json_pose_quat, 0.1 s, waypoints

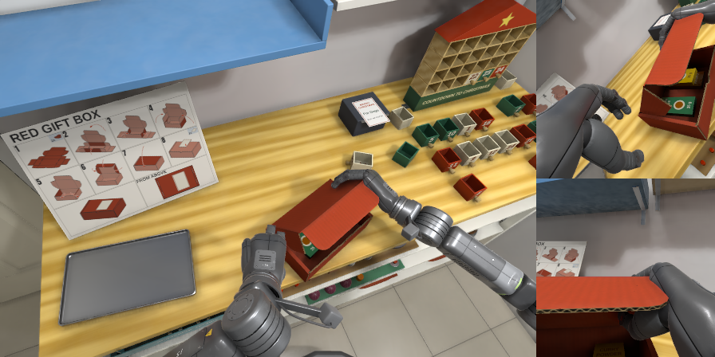R 528 -134 127, 52 68 -52, 78 -11 62, 3, tips 12 40 122, 23 58 123, 6 59 129, -10 43 56, -22 42 51. L 404 95 179, 22 -12 -97, -86 44 -25, 55, tips 15 -12 124, 24 -81 125, 7 -82 125, -10 -40 66, -22 -39 59. Base. Camera 207 198 795, 51 -23 -83, -38 -93 2
{"right": {"position": [0.528, -0.134, 0.127], "rotation": [0.027, -0.564, -0.665, -0.489], "gripper": 0.003, "thumb": [0.012, 0.040, 0.122], "index": [0.023, 0.058, 0.123], "middle": [0.006, 0.059, 0.129], "ring": [-0.010, 0.043, 0.056], "little": [-0.022, 0.042, 0.051]}, "left": {"position": [0.404, 0.095, 0.179], "rotation": [0.063, -0.519, 0.846, -0.107], "gripper": 0.055, "thumb": [0.015, -0.012, 0.124], "index": [0.024, -0.081, 0.125], "middle": [0.007, -0.082, 0.125], "ring": [-0.010, -0.040, 0.066], "little": [-0.022, -0.039, 0.059]}, "base": [0.000, 0.000, 0.000]}

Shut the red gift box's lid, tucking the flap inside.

{"right": {"position": [0.528, -0.135, 0.123], "rotation": [0.025, -0.568, -0.664, -0.485], "gripper": 0.000, "thumb": [0.015, 0.052, 0.117], "index": [0.022, 0.057, 0.123], "middle": [0.005, 0.041, 0.120], "little": [-0.022, 0.042, 0.052]}, "left": {"position": [0.399, 0.110, 0.171], "rotation": [0.061, -0.478, 0.870, -0.104], "gripper": 0.050, "thumb": [0.015, -0.016, 0.124], "index": [0.024, -0.079, 0.125], "middle": [0.007, -0.081, 0.125], "ring": [-0.010, -0.041, 0.065], "little": [-0.021, -0.039, 0.059]}}
